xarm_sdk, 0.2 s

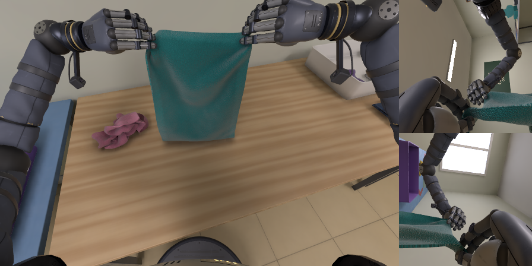R 533 -112 1227, 58 72 -39, -62 70 37, 0, tips 18 43 123, 22 59 127, 4 54 126, -12 49 122, -28 51 109. L 546 120 1208, 39 -89 -24, 74 46 -49, 0, tips 17 -46 122, 21 -62 127, 4 -58 126, -13 -51 122, -28 -53 109. Base. Head 0 53. Camera 125 0 1412, 61 0 -80, 0 -100 0
right.set_servo_cartesian([533.1, -111.9, 1227.3, 136.6, 57.4, -177.0])
right.set_gripper_position(0)
right.move_thumb(17.8, 43.3, 123.0)
right.move_index(21.8, 59.2, 126.6)
right.move_middle(4.5, 54.3, 125.5)
right.move_ring(-12.2, 49.1, 121.6)
right.move_little(-27.9, 50.9, 109.4)
left.set_servo_cartesian([546.3, 120.2, 1208.3, -115.8, 57.3, -178.3])
left.set_gripper_position(0)
left.move_thumb(17.2, -45.7, 121.7)
left.move_index(21.3, -62.1, 126.8)
left.move_middle(4.3, -57.9, 126.4)
left.move_ring(-12.8, -50.5, 121.9)
left.move_little(-27.8, -53.2, 109.3)
base.move(0.0, 0.0, 0.0)
head.move(-0.1, 52.7)

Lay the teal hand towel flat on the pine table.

right.set_servo_cartesian([510.4, -112.7, 1219.0, 136.6, 57.3, -176.9])
right.move_thumb(18.7, 69.2, 109.9)
right.move_index(19.7, 39.1, 117.9)
right.move_middle(4.5, 46.6, 121.0)
right.move_little(-27.8, 50.9, 109.4)
left.set_servo_cartesian([522.6, 120.8, 1200.9, -115.8, 57.4, -178.0])
left.move_thumb(18.5, -67.4, 109.9)
left.move_index(19.7, -40.6, 118.6)
left.move_middle(4.5, -48.9, 121.7)
left.move_little(-27.7, -53.1, 109.3)
head.move(-0.1, 52.8)
